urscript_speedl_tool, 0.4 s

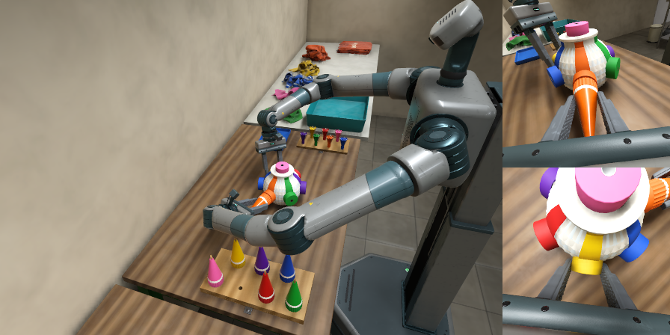R 57 865 1128, 8 97 -25, -95 0 -31, 55. L -12 860 925, 61 42 67, 74 0 -67, 45. Base. Camera 930, -3 59 81, 100 5 0

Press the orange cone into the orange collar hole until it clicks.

speedl(in_tool([0.001, 0.000, 0.000, 0.00, 0.00, 0.00]), a=5) # right
rq_move(157) # right
speedl(in_tool([0.025, 0.000, 0.049, 0.00, 0.00, 0.00]), a=5) # left
rq_move(169) # left
set_base([0.000, 0.000, 0.002])
